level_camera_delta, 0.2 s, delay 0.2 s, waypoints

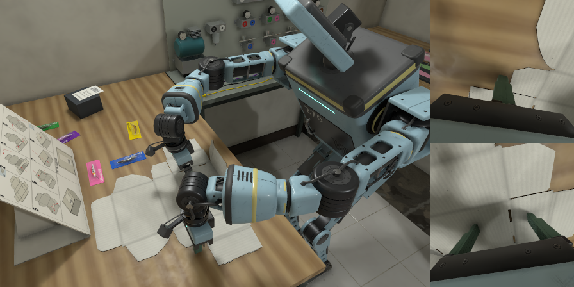R -102 714 722, 18 98 8, -43 0 90, 104. L -52 717 435, 0 100 -7, -40 6 91, 0. Base. Camera 1550, 0 63 77, 100 1 0

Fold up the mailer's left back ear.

R501518502500498498501 L493503510500500500501 B500500500
